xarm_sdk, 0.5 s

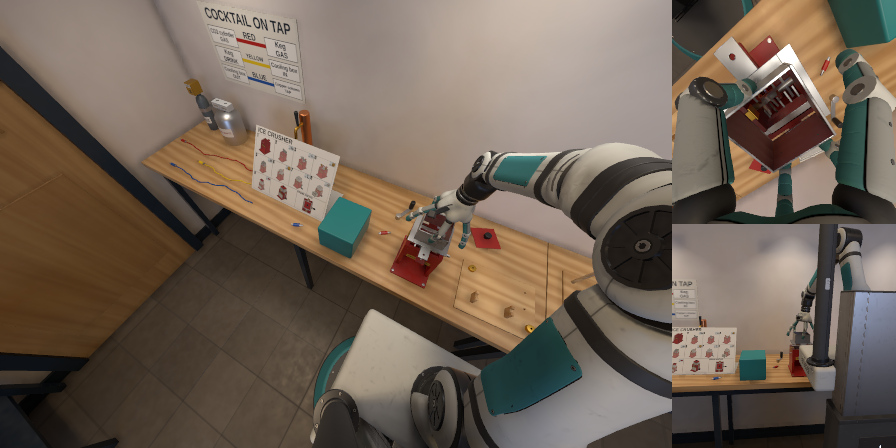R 511 137 237, 0 14 -99, 100 2 0, 92, tips 0 -61 146, 88 -28 145, 27 42 146, -28 42 146, -89 -29 145. Base. Camera 4 223 840, 48 28 -83, 50 -87 0
arm.set_servo_cartesian([511.3, 137.4, 237.0, -180.0, -7.9, 91.1])
arm.set_gripper_position(494)
arm.move_thumb(0.0, -61.3, 146.2)
arm.move_index(88.5, -28.5, 144.8)
arm.move_middle(27.4, 42.1, 146.2)
arm.move_ring(-27.9, 41.9, 146.3)
arm.move_little(-89.5, -29.0, 145.1)
base.move(0.0, 0.0, 0.0)

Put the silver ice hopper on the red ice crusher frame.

arm.set_servo_cartesian([511.4, 136.7, 233.5, -179.9, -7.8, 91.0])
arm.set_gripper_position(414)
arm.move_thumb(0.0, -26.7, 138.8)
arm.move_index(88.6, -28.4, 144.7)
arm.move_middle(31.8, 14.8, 140.2)
arm.move_ring(-30.8, 14.8, 140.3)
arm.move_little(-90.1, -29.3, 144.4)
base.move(0.0, -0.1, 0.0)
